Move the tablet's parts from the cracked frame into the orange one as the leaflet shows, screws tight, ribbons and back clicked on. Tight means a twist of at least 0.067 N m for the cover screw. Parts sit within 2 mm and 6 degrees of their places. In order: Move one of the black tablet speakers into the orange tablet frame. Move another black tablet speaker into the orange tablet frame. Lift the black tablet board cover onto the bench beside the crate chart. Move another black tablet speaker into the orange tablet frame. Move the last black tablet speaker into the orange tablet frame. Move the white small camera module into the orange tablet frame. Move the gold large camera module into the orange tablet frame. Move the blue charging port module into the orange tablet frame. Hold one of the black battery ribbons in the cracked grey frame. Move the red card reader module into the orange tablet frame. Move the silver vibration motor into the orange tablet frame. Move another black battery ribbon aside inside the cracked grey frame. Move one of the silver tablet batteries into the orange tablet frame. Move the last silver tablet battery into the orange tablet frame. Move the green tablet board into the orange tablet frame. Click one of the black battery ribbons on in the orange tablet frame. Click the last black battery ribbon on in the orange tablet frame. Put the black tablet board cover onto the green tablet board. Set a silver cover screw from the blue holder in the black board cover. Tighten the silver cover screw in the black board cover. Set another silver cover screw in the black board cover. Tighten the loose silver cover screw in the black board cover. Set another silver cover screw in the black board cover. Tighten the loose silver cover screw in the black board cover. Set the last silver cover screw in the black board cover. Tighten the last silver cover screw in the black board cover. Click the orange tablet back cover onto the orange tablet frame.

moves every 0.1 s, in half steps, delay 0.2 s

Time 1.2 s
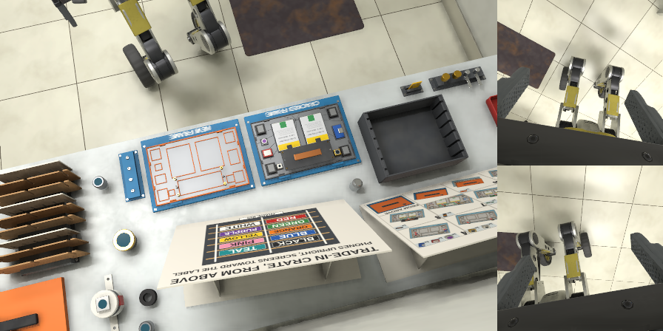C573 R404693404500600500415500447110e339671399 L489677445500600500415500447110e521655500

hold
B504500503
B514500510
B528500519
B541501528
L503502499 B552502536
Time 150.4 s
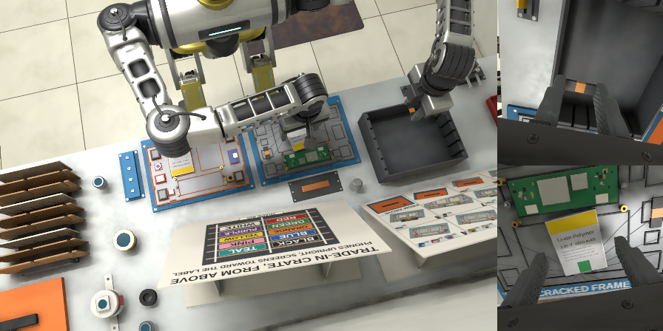C573 R522740347500600499405500468076e453684326 L588724354500600500524500403033e601685423

hold
R500506500500498500492
R498510499502496501500
R498514499
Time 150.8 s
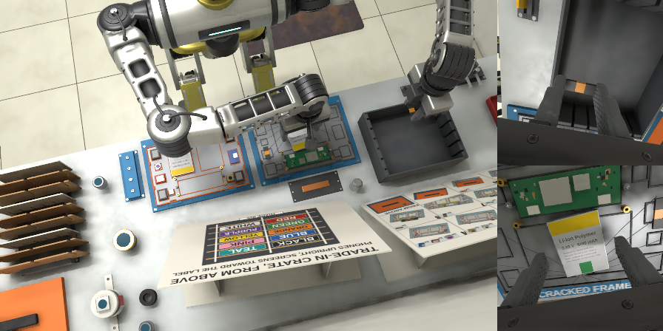C573 R522740347500600499405500468068e453684326 L588724354500600500524500403033e601685423

R500514500500498500500
R500514500
R500512500
R501510498
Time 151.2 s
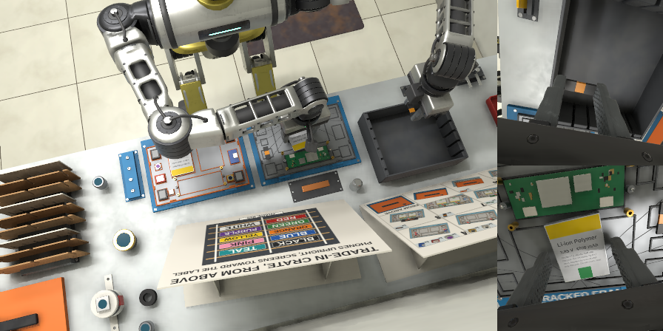C573 R522743347500600500406500466068e453686326 L588724354500600500524500403033e601685423

hold
R500502500
hold
hold
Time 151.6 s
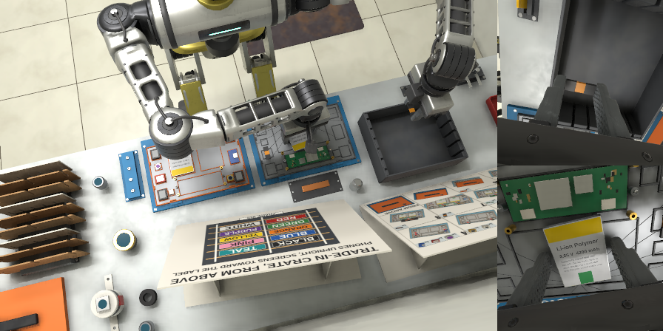C573 R522745346500600500406500466068e453687326 L588724354500600500524500403033e601685423

R500500500500500500485
hold
hold
hold
R500500500500500500495
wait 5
R500498500
R499494502
R500486500
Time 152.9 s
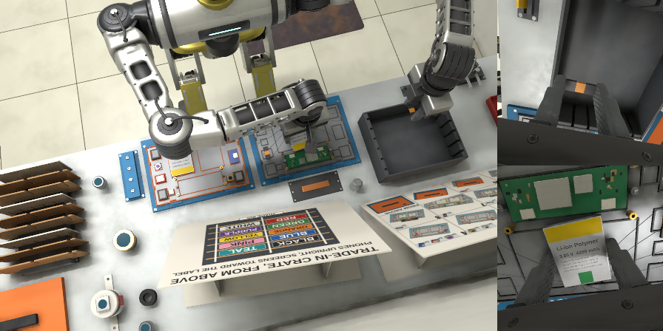C573 R522745346500600500406500466057e453687326 L588724354500600500524500403033e601685423

R498480499
R488478497
R476476496
R464480493
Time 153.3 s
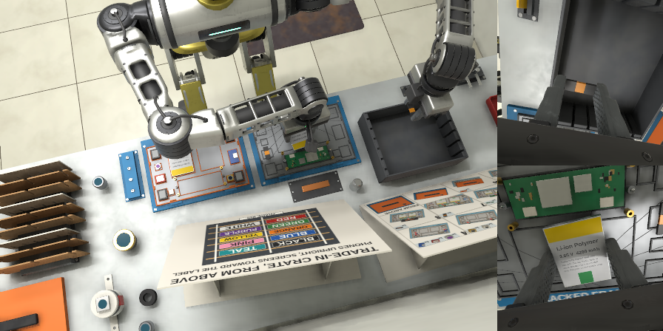C573 R521742346500600500406500466057e452685325 L588724354500600500524500403033e601685423

R458486492
R450494489500502500500
R445498486500504500500e446492483
R439500484500506500500
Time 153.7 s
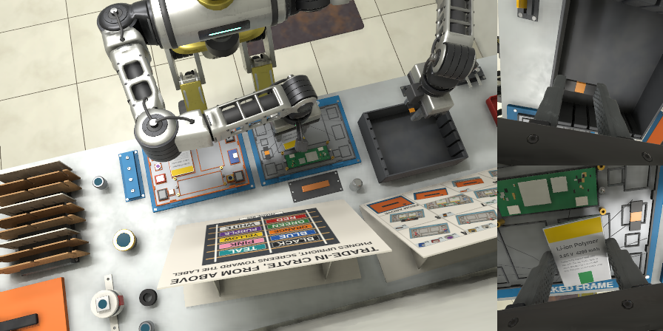C573 R513738345500600500406500466057e443683322 L588724354500600500524500403033e601685423

R433500483500506500500
R427502483502504501500
R424500484501504503500
R423498486499504502500
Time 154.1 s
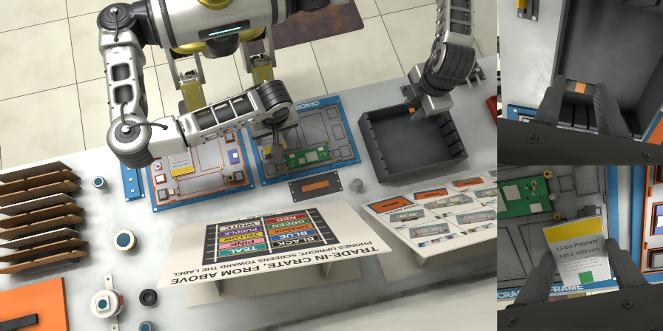C573 R500738341501600499405501470057e429682318 L588724354500600500524500403033e601685423

R425500487500504500500
R428502486500506500500
R434502486
R439500489501504503500
